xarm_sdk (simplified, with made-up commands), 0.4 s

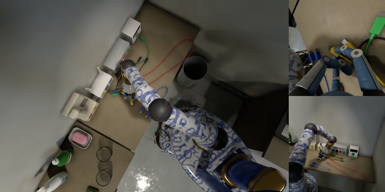R 488 186 17, -44 37 -82, 63 -53 -57, 20, tips 0 28 101, 10 -4 142, -15 5 147. Base. Camera 332 203 1360, 9 -7 -99, -64 -77 -1
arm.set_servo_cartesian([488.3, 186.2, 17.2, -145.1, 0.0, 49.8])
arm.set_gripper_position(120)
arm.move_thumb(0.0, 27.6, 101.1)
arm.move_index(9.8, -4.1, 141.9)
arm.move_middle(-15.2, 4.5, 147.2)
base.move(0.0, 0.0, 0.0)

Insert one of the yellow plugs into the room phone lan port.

arm.set_servo_cartesian([448.7, 197.1, 19.8, -145.1, 0.0, 40.2])
arm.set_gripper_position(33)
arm.move_thumb(0.0, 27.7, 101.1)
arm.move_index(-3.2, -1.0, 136.4)
arm.move_middle(1.9, 0.2, 139.5)
